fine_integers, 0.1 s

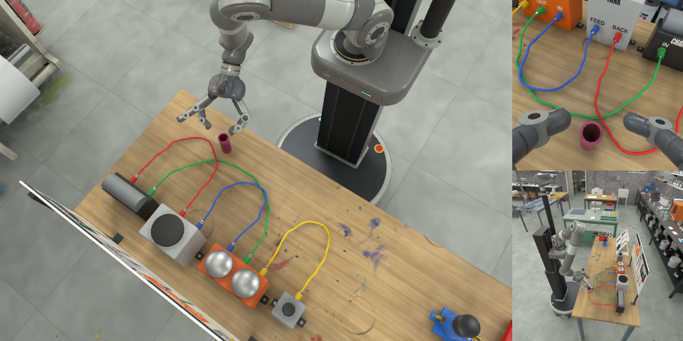R 411 -263 151, 74 19 -64, 30 -95 7, 56, tips 0 -41 164, 30 122 159, 0 38 166, -30 123 159. Base. Camera 827 229 1297, -29 -26 -92, -54 84 -7
41076,-26323,15080,-27496,-4679,-12973,5603,0,-4085,16361,3034,12224,15923,0,3848,16626,-3034,12305,15854,0,0,0

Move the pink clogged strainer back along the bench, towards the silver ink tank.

40112,-26618,19617,-27474,-4701,-12964,5642,0,-4051,16328,3034,12503,15646,0,3899,16606,-3034,12541,15682,3,1,-2
